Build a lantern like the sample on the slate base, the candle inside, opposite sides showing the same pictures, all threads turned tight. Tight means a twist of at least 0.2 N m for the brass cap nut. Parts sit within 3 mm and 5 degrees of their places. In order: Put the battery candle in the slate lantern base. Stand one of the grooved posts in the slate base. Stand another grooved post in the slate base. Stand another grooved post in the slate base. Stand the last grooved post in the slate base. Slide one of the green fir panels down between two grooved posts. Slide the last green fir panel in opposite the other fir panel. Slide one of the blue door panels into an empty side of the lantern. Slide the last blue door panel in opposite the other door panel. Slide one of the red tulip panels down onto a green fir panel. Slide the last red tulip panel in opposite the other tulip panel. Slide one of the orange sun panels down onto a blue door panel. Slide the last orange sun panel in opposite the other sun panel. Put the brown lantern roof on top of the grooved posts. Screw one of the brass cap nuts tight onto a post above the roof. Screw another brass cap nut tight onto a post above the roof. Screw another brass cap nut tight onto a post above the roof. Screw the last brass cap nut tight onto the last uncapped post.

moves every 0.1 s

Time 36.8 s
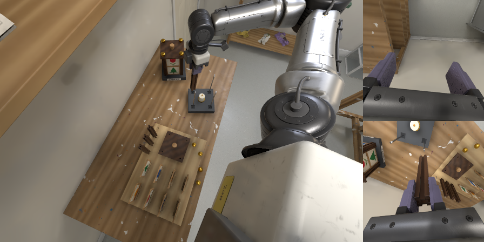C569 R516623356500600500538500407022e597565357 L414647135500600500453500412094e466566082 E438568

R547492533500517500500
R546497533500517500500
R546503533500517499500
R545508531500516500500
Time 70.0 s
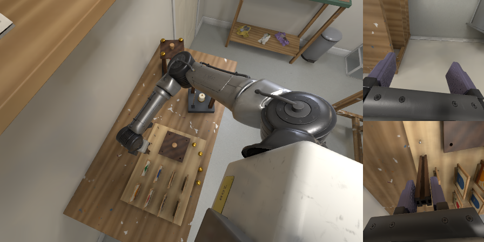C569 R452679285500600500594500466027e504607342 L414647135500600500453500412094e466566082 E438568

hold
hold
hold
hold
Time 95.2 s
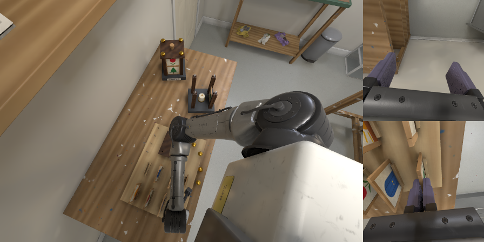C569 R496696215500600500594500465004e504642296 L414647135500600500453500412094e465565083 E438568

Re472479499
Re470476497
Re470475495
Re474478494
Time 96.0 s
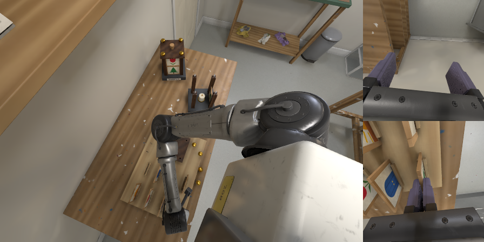C569 R496696215500600500594500465004e488630294 L414647135500600500453500412094e466565082 E438568

R500486500
R499472502
R495462511500499500500
R492460522500498500500e487474523
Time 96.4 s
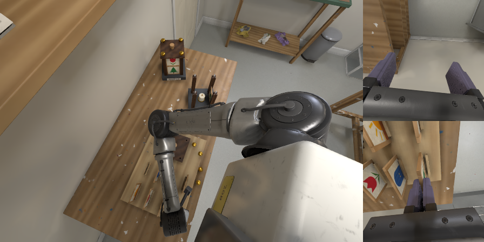C569 R495684218500600500594500466004e486626297 L414647135500600500453500412094e466565083 E438568

R488462535500497500500
R486468544501497500500
R485472551501497500500
R486475552500497500500
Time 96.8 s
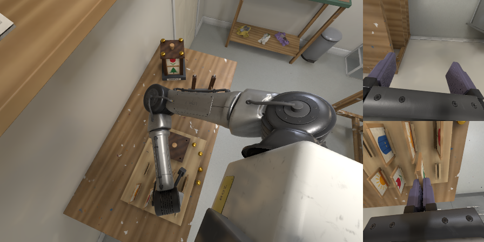C569 R489671236500600500596500471004e484613314 L414647135500600500453500412094e465565083 E438568

R487478554500497499500
R489480555500497499500
R491481555500497500500
R493482556500497500500
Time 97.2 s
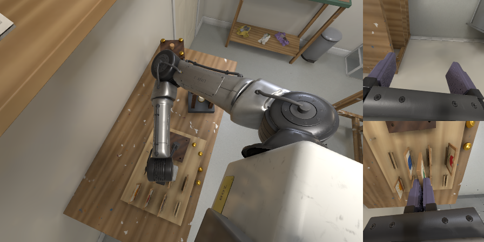C569 R485663259500600500597500475004e492599335 L414647135500600500453500412094e466565083 E438568

R496483557501497500500e534463545
R498484557501496500500e538464541
R499485557500496500500e544466538
R502486557500497500500e549470534
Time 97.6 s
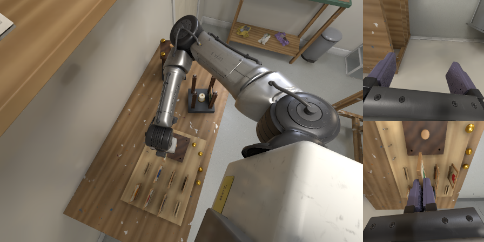C569 R484656283500600500598500480004e508584353 L414647135500600500453500412094e465565083 E438568

R505486557500497500500e553472530
R507487557500497500500e556476525
R509488557501497500500e558479521
R511489557501497500500e559479517
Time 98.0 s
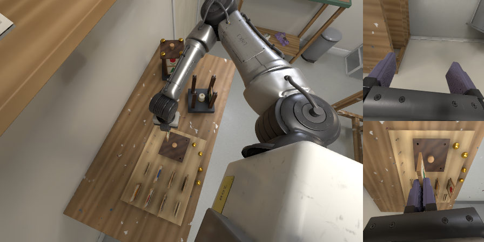C569 R487651306500600500599500484004e531573364 L414647135500600500453500412094e466565082 E438568

R515489557500497500500 Le500503499
R517489556500497500500
R520490555501497499500
R521491554501497499500
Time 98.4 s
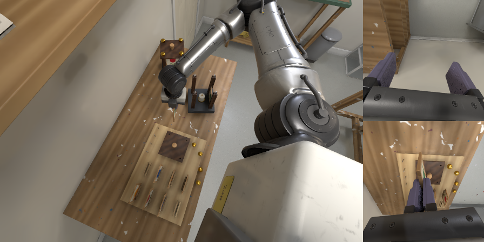C569 R495646329500600500599500488004e557568367 L414647135500600500453500412094e466566082 E438568

R523492553500497500500
R525492553500496500500
R528493552500496500500
R529494551501497500500
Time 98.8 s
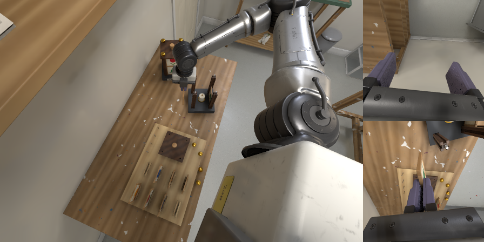C569 R504643349500600500600500493004e579568364 L414647135500600500453500412094e466566082 E438568

R531495550501497500500
R532497548501497500500
R528500540500497500500
R522503530
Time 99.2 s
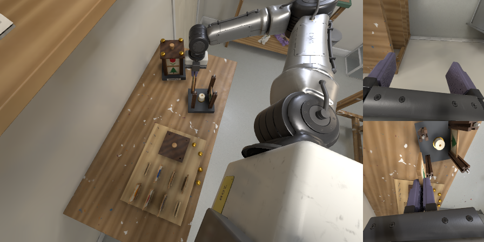C569 R518642369500600500600500497004e594570359 L414647135500600500453500412094e466566082 E438568

R511503516
R504501505
R500500500
hold
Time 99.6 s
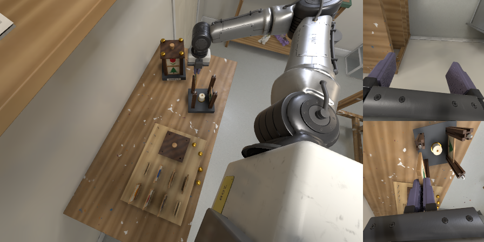C569 R520643372500600500600500497004e596570358 L414647135500600500453500412094e466566082 E438568

R500501500501499500500
R500507499503500500500
R500514498505500500500
R499516498505500500500
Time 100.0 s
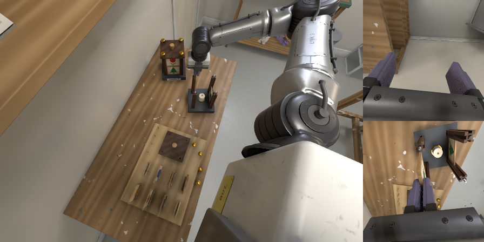C569 R520647372500600505600500498004e595570358 L414647135500600500453500412094e466566082 E438568

R500513498504500500500
R500510499
R500507499
R499504499
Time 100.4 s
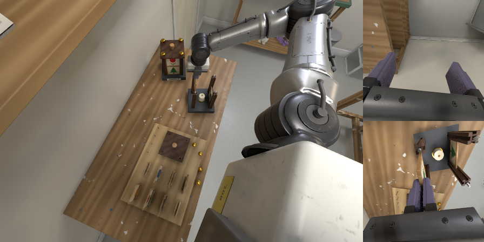C569 R520650371500600507600500498004e594570359 L414647135500600500453500412094e466566082 E438568

R500502497
R500502499497500500500
R500502502495500500500
R500502504495500500500
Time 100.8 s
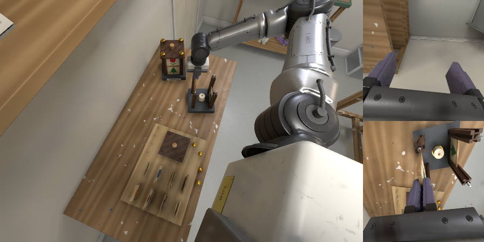C569 R520651371500600504600500498004e593570359 L414647135500600500453500412094e466566082 E438568

R500502503497500500500
R500502502498500500500
hold
R500500500
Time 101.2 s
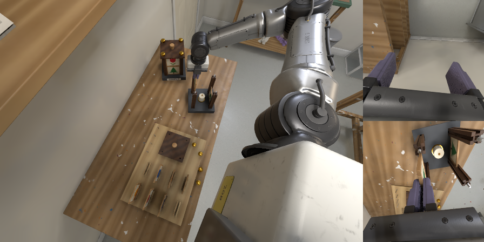C569 R520652372500600500600500498004e593570359 L414647135500600500453500412094e466566082 E438568

hold
R500502500
R500515500
R500531500
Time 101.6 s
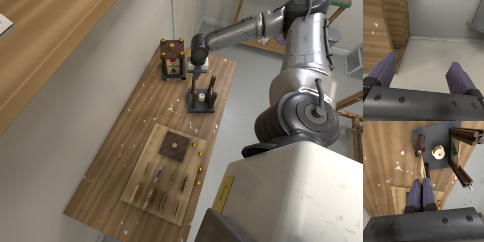C569 R520654372500600500600500498004e592570360 L414647135500600500453500412094e466566082 E438568

R500542500
R500547500
R501549500
R500548500
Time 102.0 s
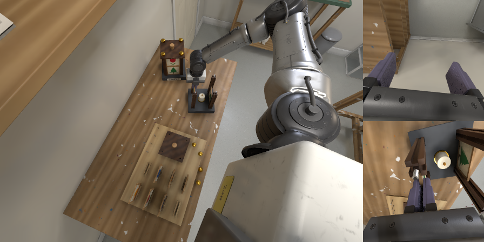C569 R520673372500600500600500498004e582574363 L414647135500600500453500412094e466566082 E438568

R500544500
R500538500
R501527500
R500517500
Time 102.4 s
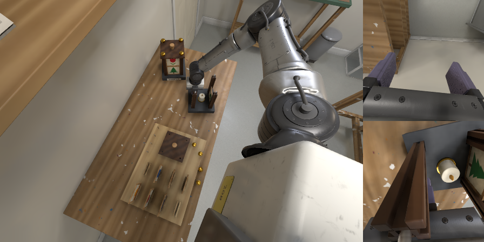C569 R520690372500600500600500498004e572580365 L414647135500600500453500412094e466566082 E438568

R500507500
R500502500
hold
hold
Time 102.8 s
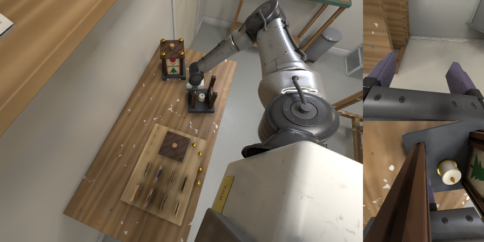C569 R520691372500600500600500498004e571581365 L414647135500600500453500412094e466566082 E438568

R500501499500500500514
hold
hold
hold
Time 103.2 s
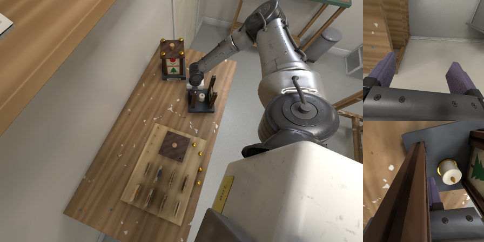C569 R520691372500600500600500498018e571581365 L414647135500600500453500412094e466566082 E438568

hold
hold
hold
hold
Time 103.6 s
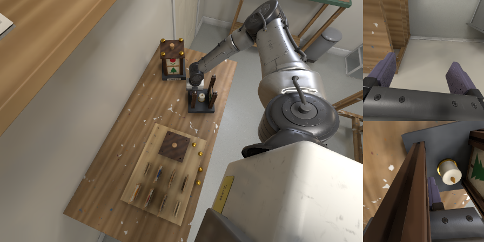C569 R520691372500600500600500498018e571581365 L414647135500600500453500412094e466566082 E438568

R500486501
R500472500500500500506
R500460500500501500500
R499455498500502500500
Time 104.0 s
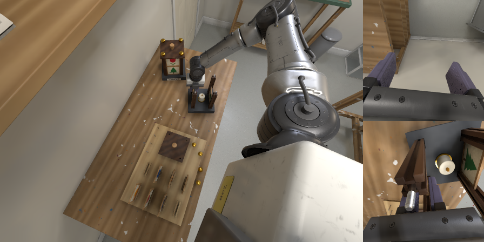C569 R520679372500600500600500497024e577577364 L414647135500600500453500412094e466566082 E438568

R497450493500503500500
R495448487500503500500
R491450479500503500500
R487454471499503500500
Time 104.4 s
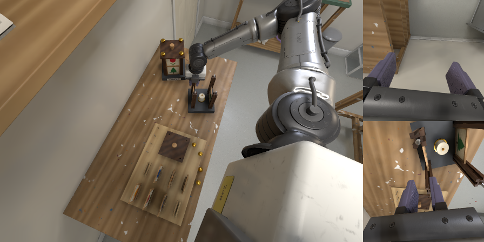C569 R518660367500600501600500493024e588572361 L414647135500600500453500412094e466566082 E438568

R483462462499504500500
R481471455500504499500
R479481450500503499500
R478489448499503500500
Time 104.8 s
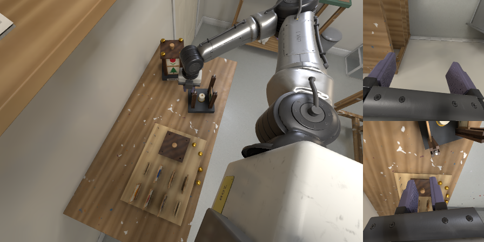C569 R510647349500600501599500488024e585571362 L414647135500600500453500412094e466566082 E438568

R478496447499504500500
R478501448500504500500e455505510
R477505448500503500500e447506509
R478509448499503500500e443508506
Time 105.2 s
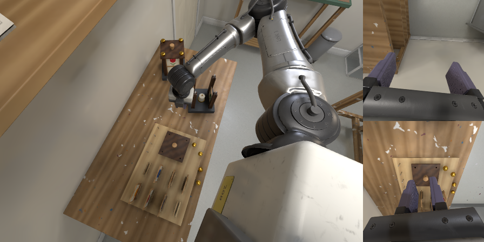C569 R500648325500600501598500483024e567573366 L414647135500600500453500412094e466566082 E438568

R479512448499504500500
R479514448500504500500
R478517449500503500500
R479519450499503500500
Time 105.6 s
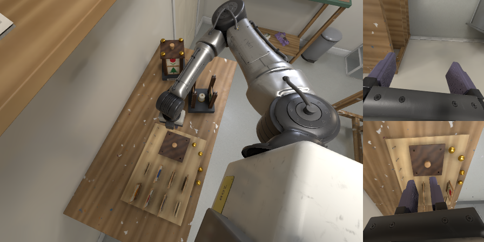C569 R492653306500600501598500478024e541580365 L414647135500600500453500412094e466566082 E438568

R479521451499504500500
R480522451500504500500e444528477
R480523452500503501500e446527471
R480525452500503501500
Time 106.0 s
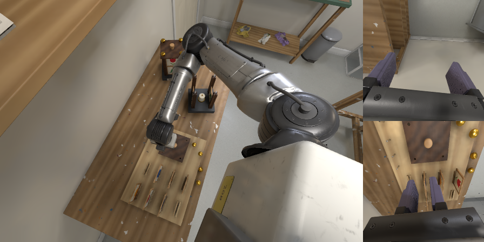C569 R484662286500600501596500473024e518592356 L414647135500600500453500412094e466566082 E438568

R480527454500504500500
R481529454499504500500
R482530456499503500500
R483532459500503500500
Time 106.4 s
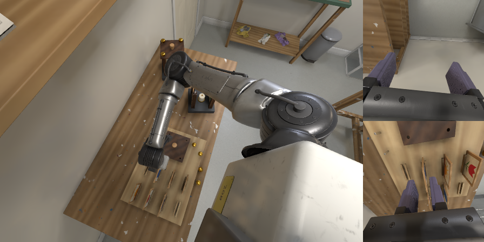C569 R475676265501600500595499468024e502605341 L414647135500600500453500412094e466566082 E438568

R486530468500503501500
R491526479500502501500
R497515491
hold
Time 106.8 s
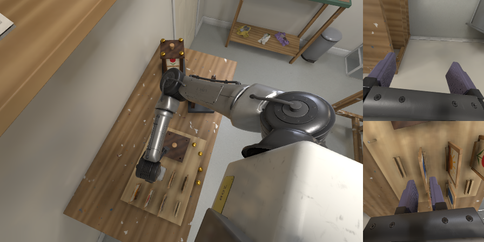C569 R471684257500600500594500465024e497614331 L414647135500600500453500412094e466566082 E438568

hold
hold
hold
R499515500
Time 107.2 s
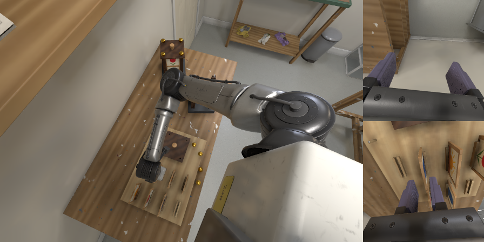C569 R471684257500600500594500465024e497614331 L414647135500600500453500412094e466566082 E438568

R499529500e502511493
R501532499
R500523499
R500512500
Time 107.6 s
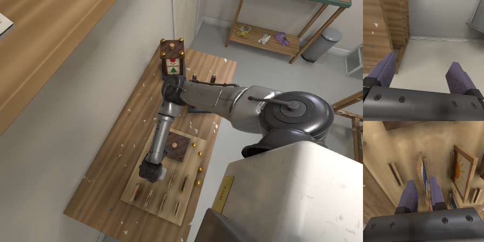C569 R471695257500600500594500465024e498618328 L414647135500600500453500412094e466566082 E438568

R500504500
hold
R500500501500500500476
R500500500
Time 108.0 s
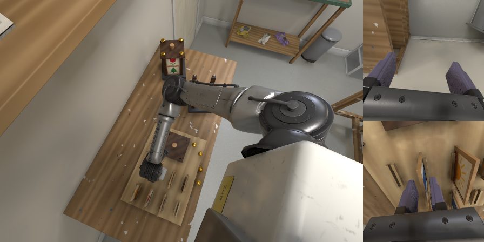C569 R471696257500600500594500466024e498619327 L414647135500600500453500412094e466566082 E438568

hold
hold
hold
hold
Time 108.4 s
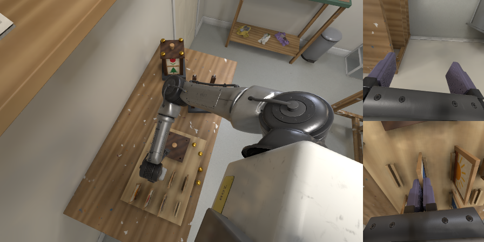C569 R471696257500600500594500466004e498619327 L414647135500600500453500412094e466566082 E438568

hold
hold
R500488500
R500476501
